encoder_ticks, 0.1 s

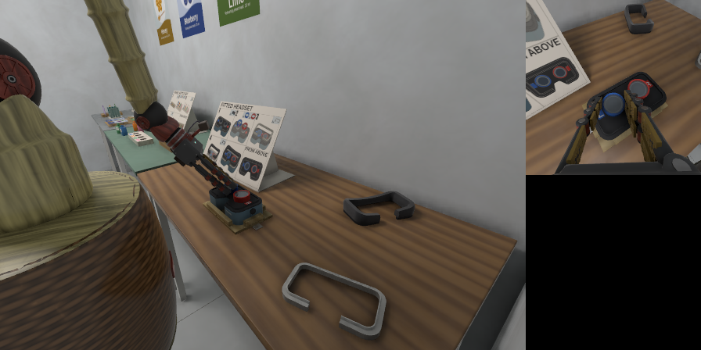R joints -55 -8 72 102 -90 37 -24, 393 224 85, 61 -19 -77, -28 -96 1, 46. Torso joints 258. Camera 236 -450 407, 35 85 -41, 91 -40 -6
1423,1961,2863,3205,1020,2473,1780,46,258

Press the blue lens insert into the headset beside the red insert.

1422,1961,2859,3208,1025,2476,1776,36,258
